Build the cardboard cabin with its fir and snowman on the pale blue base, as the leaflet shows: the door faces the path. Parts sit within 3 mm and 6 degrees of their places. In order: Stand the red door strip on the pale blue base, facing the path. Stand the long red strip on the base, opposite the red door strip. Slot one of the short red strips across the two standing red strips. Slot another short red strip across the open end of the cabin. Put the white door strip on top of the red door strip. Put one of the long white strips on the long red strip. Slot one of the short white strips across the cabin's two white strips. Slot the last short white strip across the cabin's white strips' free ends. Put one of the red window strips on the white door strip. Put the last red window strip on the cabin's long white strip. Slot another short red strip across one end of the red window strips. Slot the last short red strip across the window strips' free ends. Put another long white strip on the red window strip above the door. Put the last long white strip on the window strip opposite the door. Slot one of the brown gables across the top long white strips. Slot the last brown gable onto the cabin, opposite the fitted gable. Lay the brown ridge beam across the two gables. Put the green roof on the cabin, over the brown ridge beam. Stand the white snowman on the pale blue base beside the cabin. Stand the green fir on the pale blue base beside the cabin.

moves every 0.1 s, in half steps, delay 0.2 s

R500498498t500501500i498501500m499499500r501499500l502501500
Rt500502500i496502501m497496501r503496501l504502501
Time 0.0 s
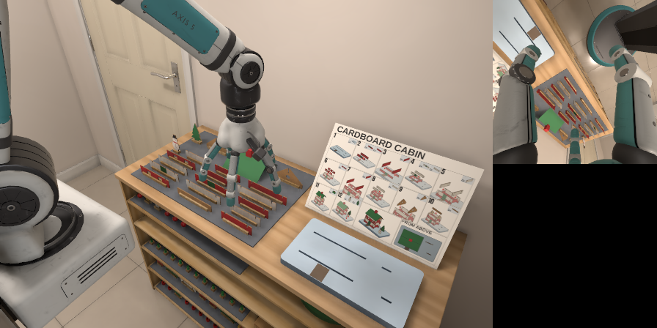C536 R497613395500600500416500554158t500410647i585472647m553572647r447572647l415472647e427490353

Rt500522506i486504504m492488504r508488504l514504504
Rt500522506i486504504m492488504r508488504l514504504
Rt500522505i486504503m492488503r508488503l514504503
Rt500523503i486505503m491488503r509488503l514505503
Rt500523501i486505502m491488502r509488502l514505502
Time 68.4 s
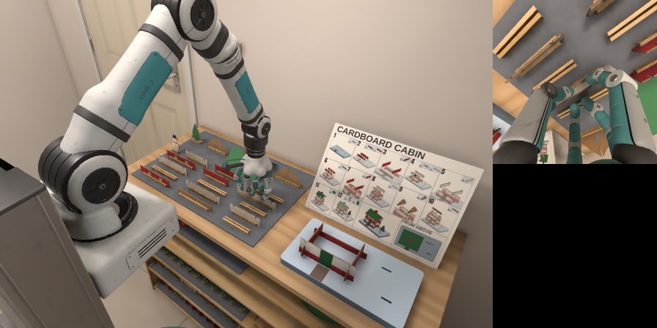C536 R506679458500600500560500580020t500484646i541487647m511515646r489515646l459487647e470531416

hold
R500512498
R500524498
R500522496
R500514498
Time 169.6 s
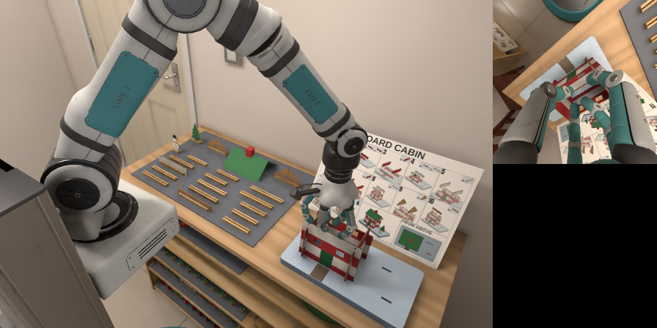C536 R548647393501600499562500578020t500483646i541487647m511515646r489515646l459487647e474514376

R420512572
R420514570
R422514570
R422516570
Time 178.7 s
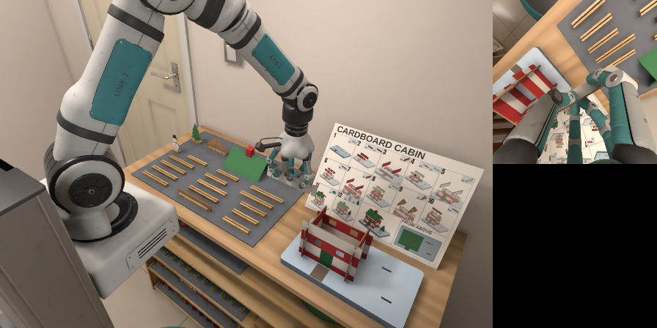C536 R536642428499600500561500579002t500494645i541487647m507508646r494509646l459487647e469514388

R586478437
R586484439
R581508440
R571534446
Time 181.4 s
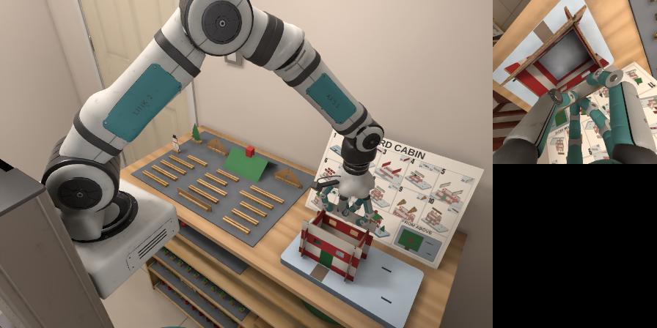C536 R567655407505600504562494578002t500494645i541487647m507508646r494509646l459487647e488527382

hold
hold
hold
R496504500502500498500
R496508500
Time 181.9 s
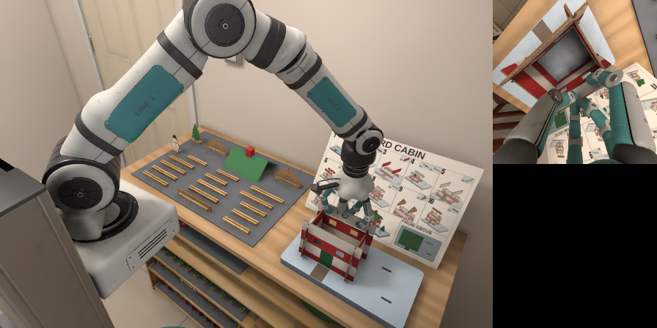C536 R567656407505600504562494578002t500494645i541487647m507508646r494509646l459487647e489527382

hold
hold
hold
Rt500492500m503505500r497505500
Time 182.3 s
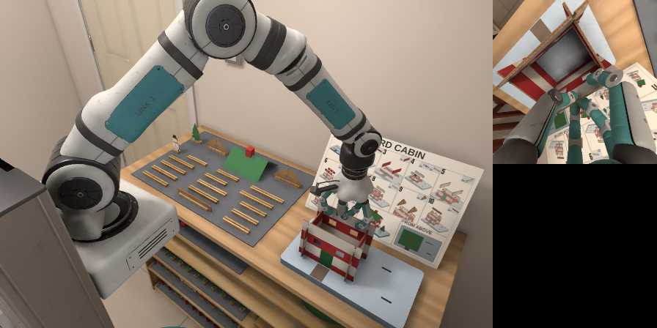C536 R566657407506600505562492578002t500494645i541487647m507508646r494509646l459487647e489527382

hold
Rt500492499m503505500r497505500
Rt500491501m503505500r496505500
Rt500496502m502503501r497503501
Rr498502501
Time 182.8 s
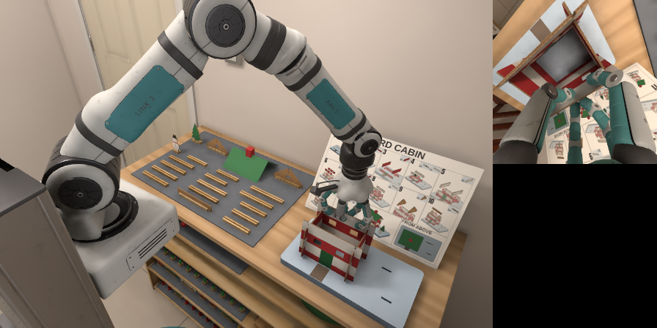C536 R566657407505600505562492578016t500485644i541487647m510513645r491513646l459487647e489527382

Rt500501501r500500501
hold
hold
R498480500
R498458502
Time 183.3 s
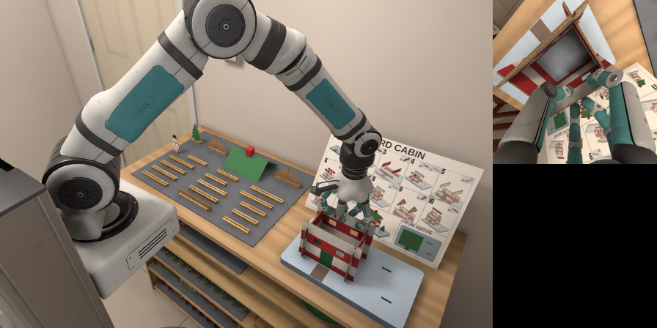C536 R566657407505600505562492578020t500483646i541487647m511515646r489515647l459487647e489527382

R493440510
R487434521
R475446551498500502500
R463468582
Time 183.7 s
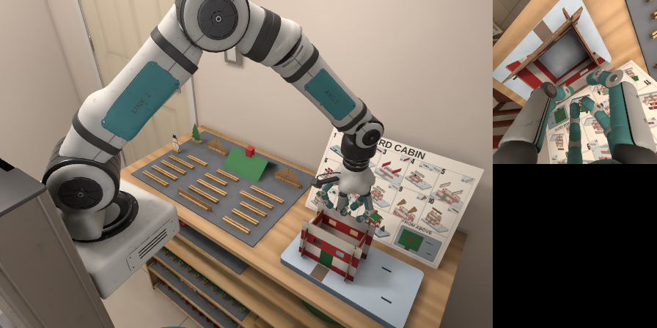C536 R566647408506600505562492578020t500483646i541487647m511515646r489515647l459487647e484522381

R459496596498498502500
R457518596
R457528596
R457528594500500502500
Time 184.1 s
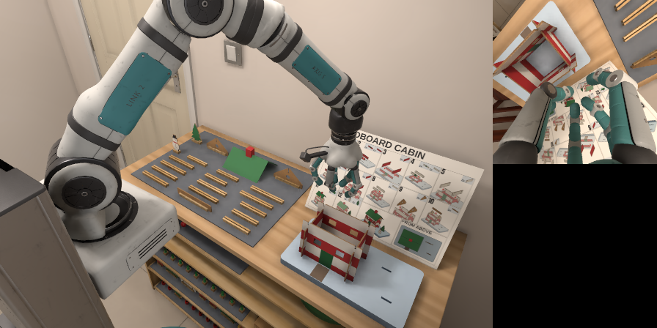C536 R558643426504600504561494579020t500483646i541487647m511515646r489515647l459487647e480522390

R457528594
R459528596
R459528596500498502500
R457528594
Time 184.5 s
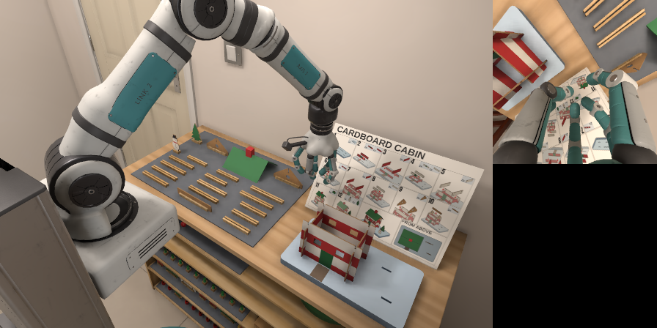C536 R549650447503600503562496579020t500483646i541487647m511515646r489515647l459487647e479527401

R457530594
R459530594500500500500
R459536592500500502500
R461544586
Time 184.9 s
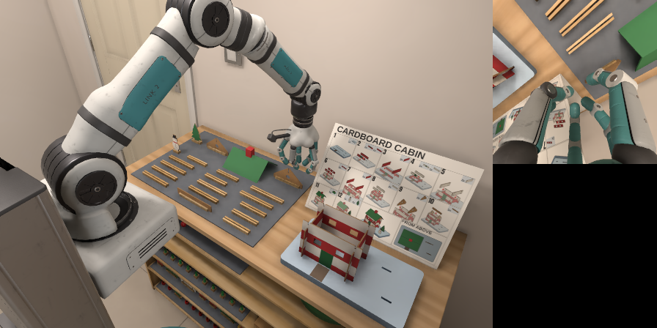C536 R539657469503600502561497579020t500483646i541487647m511515646r489515647l459487647e478535413

R472546565
R482544539500498500500
R491534518
R498522506502500500500
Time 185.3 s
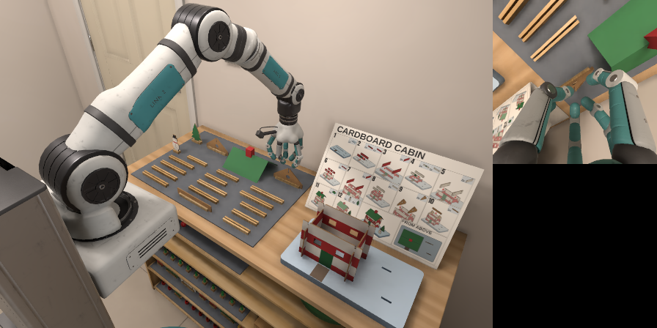C536 R532667486502600501561498579020t500484646i541487647m511515646r489515647l459487647e477545423

R500510500
hold
hold
hold
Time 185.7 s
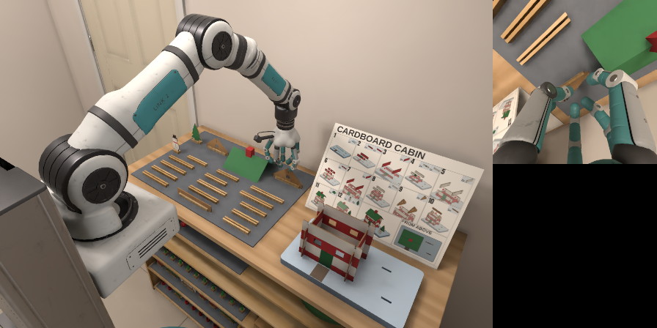C536 R531671487501600501561498580020t500483646i541487647m511515646r489515647l459487647e478547424

hold
hold
R500498496
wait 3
R502508498498500502500
R502518498
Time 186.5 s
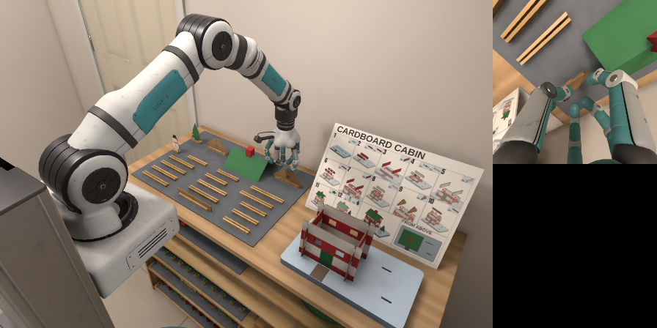C536 R532671487501600501561498579020t500483646i541487647m511515646r489515647l459487647e478547424

R502530498
R500536498
R500536498
R500528498
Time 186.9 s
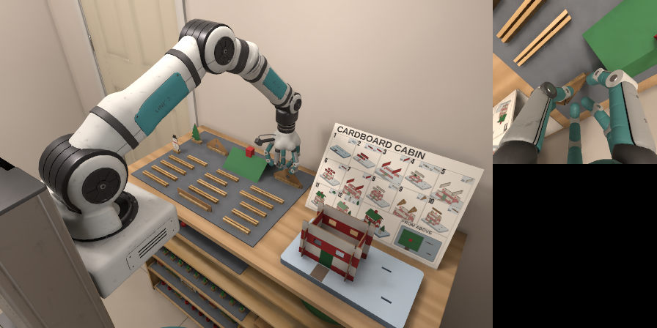C536 R532677487500600500561500580020t500483646i541487647m511515646r489515647l459487647e479552425

R500520498
R500512498
hold
hold
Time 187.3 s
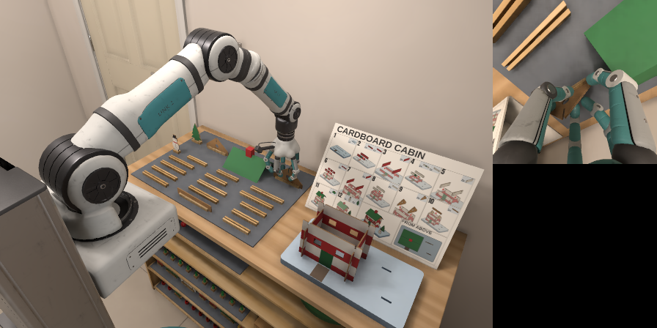C536 R532683487501600500561499580020t500483646i541487647m511515646r489515647l459487647e480556426

hold
Rt500509499m496494499r505494498
hold
Rt500510498m496494498r505494498
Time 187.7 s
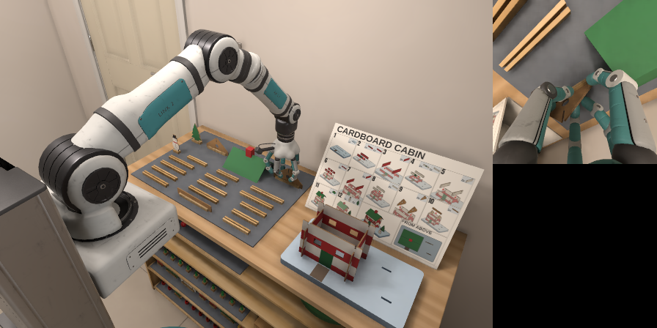C536 R532683487501600500561499580017t500485646i541487647m511515646r490514646l459487647e480556426

Rm495493497r505493497
Rt500505499m494493497r505493497
Rt500507498m494493496r505492496
Rt500509496m493492495
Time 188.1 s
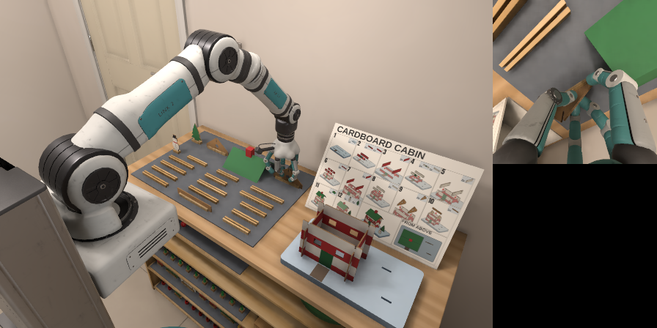C536 R532683487501600500561499580003t500493646i541487647m507508645r494508645l459487647e480556426

Rt500510494m493492494r505493495
Rt500511493m492491493
Rt500512492
Rt500512491
hold
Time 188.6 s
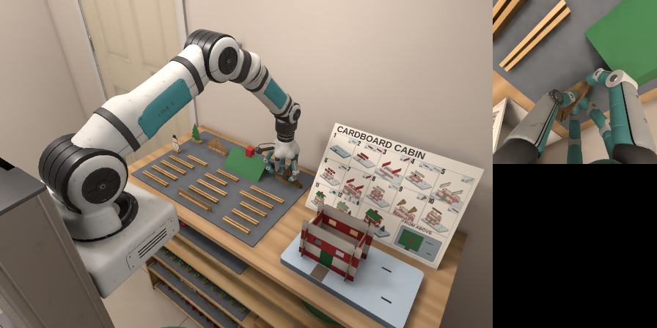C536 R532683487501600500561499580002t500494646i541487647m507508646r494508645l459487647e480556426

R500496498
R500486498
R498476498
R498464496
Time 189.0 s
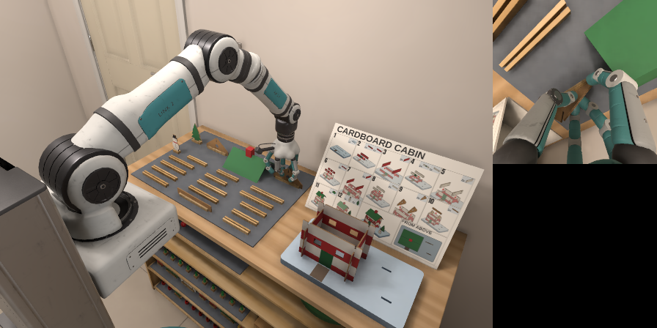C536 R532683487501600500561499580001t500494645i541487647m506508645r494508645l459487647e480555426

R498452494500498500500
R501436482500490500500
R500426464500480502500
R499422444500472502500
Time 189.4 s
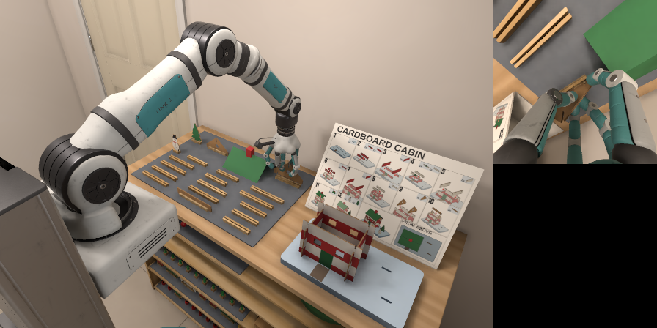C536 R532674486501600500559499581001t500494645i541487647m506508645r494508645l459487647e478547423

R498424426500468500500
R499430416498464500500
R499436410498464500500
R501440408500464500500
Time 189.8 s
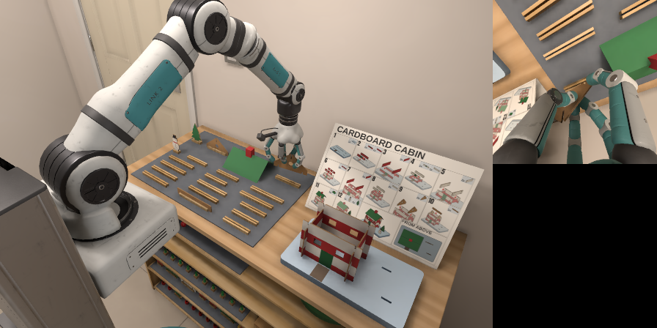C536 R532657473501600501540499592001t500494645i541487647m506508645r494508645l459487647e474531412

R505442406500464500500
R511448404498464502500
R519452405498464502500
R527458403498464500500
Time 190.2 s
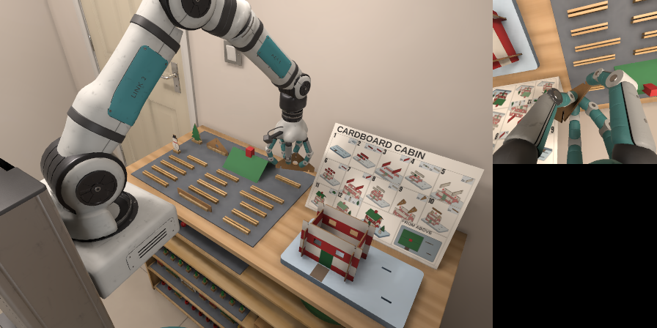C536 R532645453501600501513499599001t500494645i541487647m506508645r494508645l459487647e470519399

R534464402498464500500
R539470404498462500500
R545472406498462500500
R549476407498464500500
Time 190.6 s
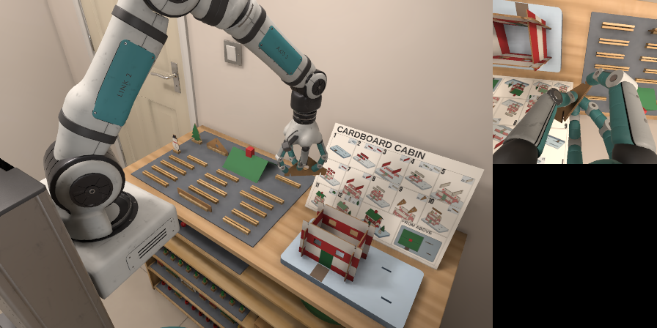C536 R539636432500600501486499599001t500494645i541487647m506508645r494508645l459487647e468513387

R553482407500464500500
R557486409500464500500
R557488409498464498500
R559492409498464498500
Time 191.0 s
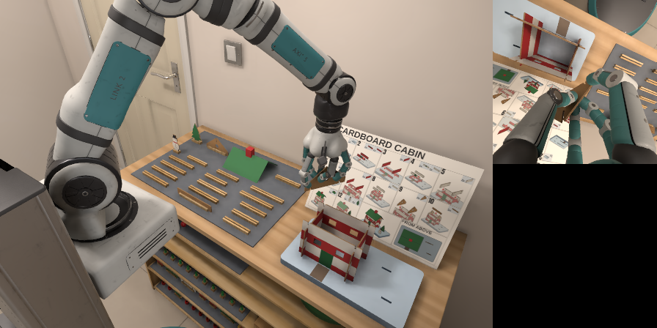C536 R551632412500600501458499591001t500494645i541487647m506508645r494508645l459487647e472513380

R557500411500464500500
R553522419500464500500
R546544428498464498500
R529556454498470498500
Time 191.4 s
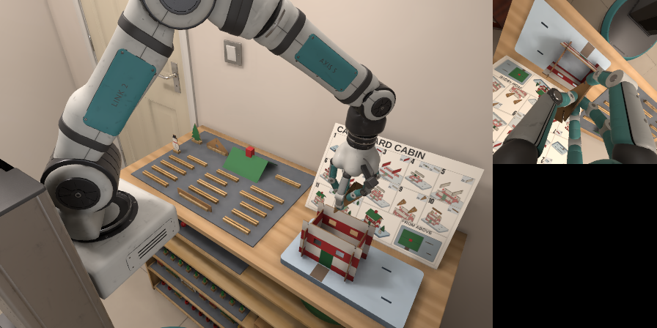C536 R564631392499600501435499576001t500494645i541487647m506508645r494508645l459487647e480517373

R513554477500478498500
R502540492500488498500
R498524498
R496510500
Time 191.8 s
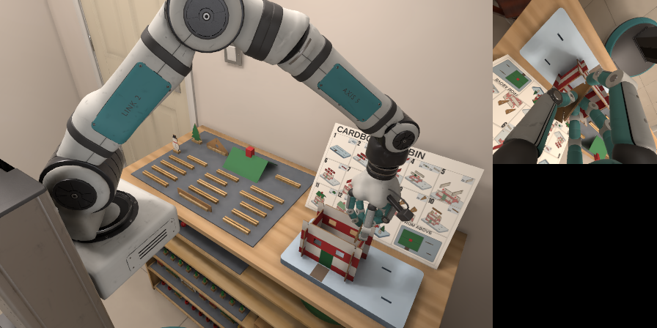C536 R570643384499600501421499561001t500494645i541487647m506508645r494508645l459487647e487523372

hold
hold
hold
hold
R496498500
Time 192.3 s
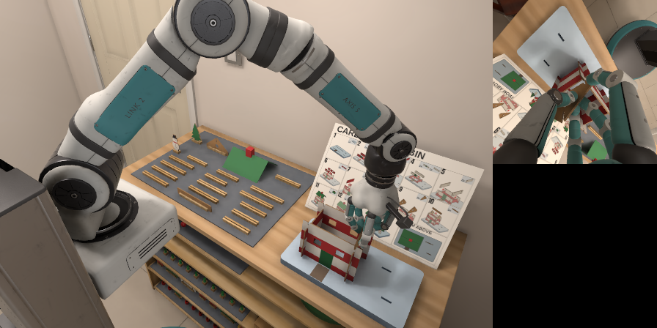C536 R570646384500600501421500561001t500494645i541487647m506508645r494508645l459487647e488524372

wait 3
R496500500502498502500
R496502498504496504500
R498508498
R498514498
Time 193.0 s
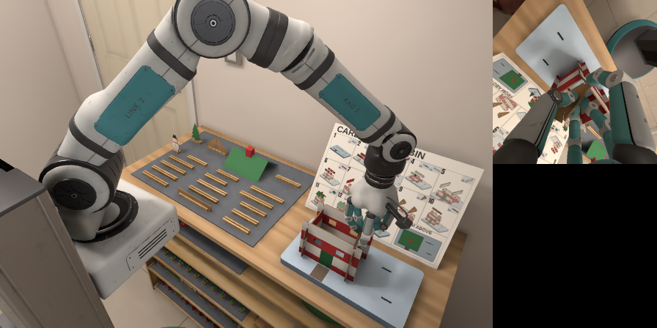C536 R569646384498600502420498560001t500494645i541487647m506508645r494508645l459487647e488524372

R498516500
R498512500
R498506500
R496500498
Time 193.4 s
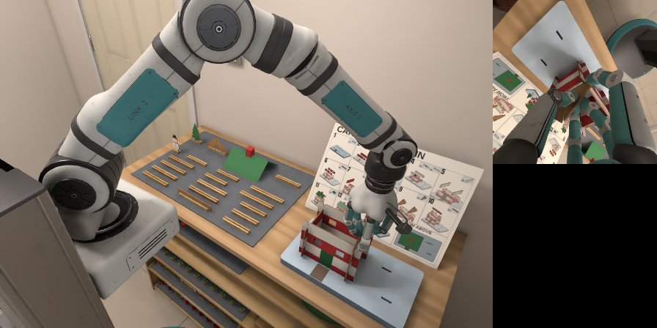C536 R570650384498600502420497560001t500494645i541487647m506508645r494508645l459487647e490526372

hold
hold
hold
hold
hold
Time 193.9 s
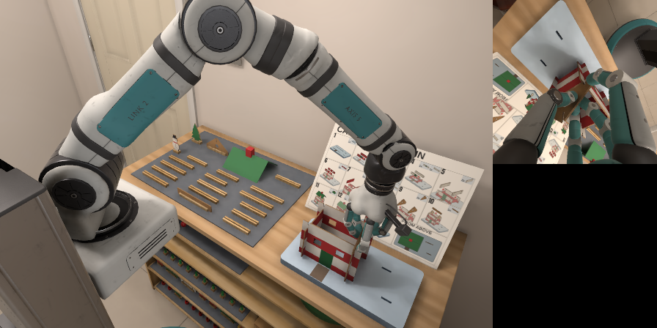C536 R570650384498600502420497560001t500494645i541487647m506508645r494508645l459487647e490526372

hold
R498502500
R498508500
hold
hold
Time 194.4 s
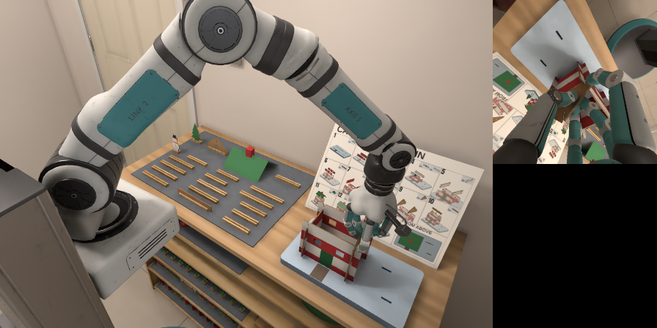C536 R570651384498600502420497560001t500494645i541487647m506508645r494508645l459487647e490526372

hold
Rt500492500m503505500r497505500
hold
Rt500492499m503505500r497505500
Rt500494500m504505500r496505500
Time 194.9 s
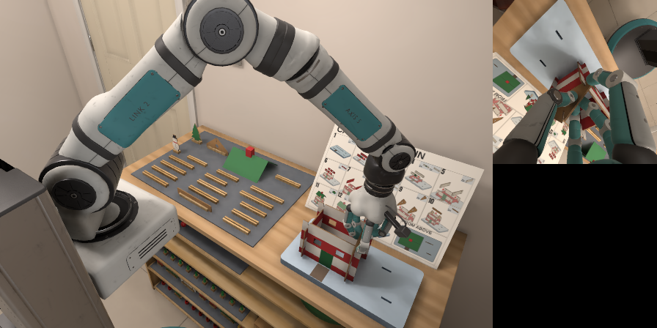C536 R570651384498600502420497560005t500491645i541487647m507509645r493509645l459487647e490527372

Rt500497501m503503501r497503501
Rt500499502m501502501r498502501
Rt500500502
Rr500500501
